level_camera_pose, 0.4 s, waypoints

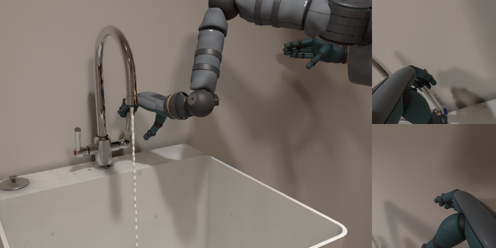R 351 143 1274, -91 31 -28, -40 -42 82, 96, tips 15 -12 123, 21 106 124, 4 106 125, -13 107 122, -28 104 102. L -122 292 1018, -53 78 35, 59 63 -51, 63, tips 15 -8 124, 21 -86 126, 4 -86 125, -12 -87 122, -28 -88 110. Camera 1255, 0 28 96, 100 0 0
R588536569409531472460458582096t500500500i500500500m500500500r500500500l500500500 L469573505447578535559563449063t500500500i500500500m500500500r500500500l500500500

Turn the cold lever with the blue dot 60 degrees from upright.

L473574498447578534560563450063m500501500
